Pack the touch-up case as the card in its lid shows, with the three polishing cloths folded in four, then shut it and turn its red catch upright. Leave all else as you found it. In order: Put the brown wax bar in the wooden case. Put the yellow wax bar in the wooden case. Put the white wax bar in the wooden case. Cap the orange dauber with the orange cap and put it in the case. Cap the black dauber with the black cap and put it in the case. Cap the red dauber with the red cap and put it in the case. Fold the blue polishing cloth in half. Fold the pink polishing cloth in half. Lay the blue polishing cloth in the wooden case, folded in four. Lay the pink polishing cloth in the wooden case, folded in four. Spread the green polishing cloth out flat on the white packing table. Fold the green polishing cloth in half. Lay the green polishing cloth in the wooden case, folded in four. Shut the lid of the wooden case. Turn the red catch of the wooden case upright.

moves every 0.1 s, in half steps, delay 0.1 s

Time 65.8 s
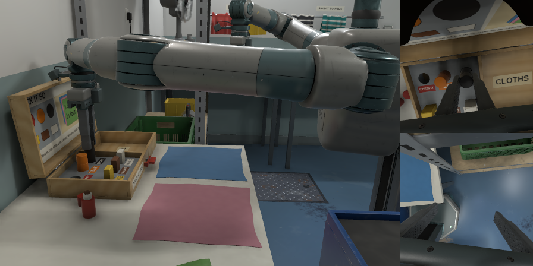C518 R538555570500600500528500596128e595502631 L422587481500600500503500600028e476518414

L502514498
L502514498
L500514498
L500514498
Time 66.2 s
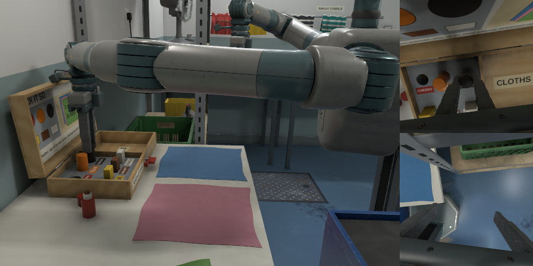C518 R538555570500600500528500596128e595502631 L422590481500600500503500600028e475519414

L500514498
L502512498
L503508496
L502498498
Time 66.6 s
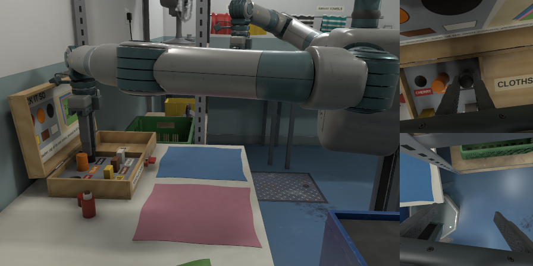C518 R538555570500600500528500596128e595502631 L422591481500600500503500600028e475520414

hold
hold
hold
hold
hold
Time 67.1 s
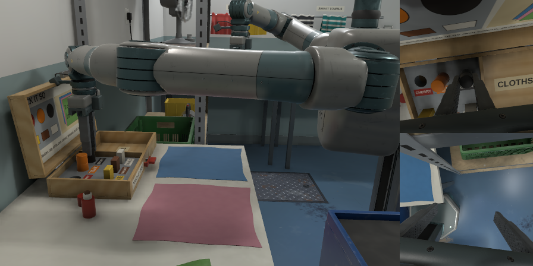C518 R538555570500600500528500596128e595502631 L422591481500600500503500600028e475520414

L503498496500500500511
hold
hold
hold
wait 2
